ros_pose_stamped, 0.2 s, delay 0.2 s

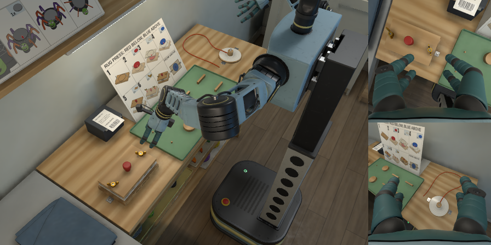R 417 -350 299, 69 46 -56, 52 -85 -5, 112, tips 19 -66 131, 19 66 131, -19 66 131, -19 -66 131. L 375 413 185, 34 20 -92, 38 -92 -6, 59, tips 19 37 131, 19 -37 131, -19 -37 131, -19 37 131. Base. Camera -142 972 1141, 36 -54 -76, -83 -55 0
right_pose: {position: {x: 0.4167, y: -0.3499, z: 0.2987}, orientation: {x: -0.852, y: -0.229, z: -0.446, w: 0.150}}
right_gripper: {position: 0.1117}
right_thumb: {thumb_x: 0.0186, thumb_y: -0.0659, thumb_z: 0.1311}
right_index: {index_x: 0.0186, index_y: 0.0657, index_z: 0.1312}
right_middle: {middle_x: -0.0186, middle_y: 0.0657, middle_z: 0.1312}
right_ring: {ring_x: -0.0186, ring_y: -0.0657, ring_z: 0.1312}
left_pose: {position: {x: 0.3747, y: 0.4131, z: 0.1853}, orientation: {x: -0.962, y: -0.184, z: -0.188, w: 0.068}}
left_gripper: {position: 0.0586}
left_thumb: {thumb_x: 0.0190, thumb_y: 0.0374, thumb_z: 0.1312}
left_index: {index_x: 0.0186, index_y: -0.0375, index_z: 0.1313}
left_middle: {middle_x: -0.0186, middle_y: -0.0373, middle_z: 0.1309}
left_ring: {ring_x: -0.0186, ring_y: 0.0374, ring_z: 0.1312}
base: {forward: 0.0000, left: 0.0000, turn_left: 0.000}

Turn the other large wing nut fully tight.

finished: true
